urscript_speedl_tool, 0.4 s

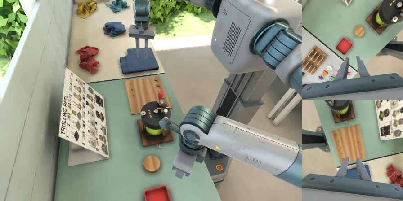R -31 608 885, 0 100 0, -99 0 16, 31. L 121 609 243, 0 100 0, 44 0 90, 31. Base. Camera 874, 2 74 67, 100 -3 0

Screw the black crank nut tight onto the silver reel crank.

halt
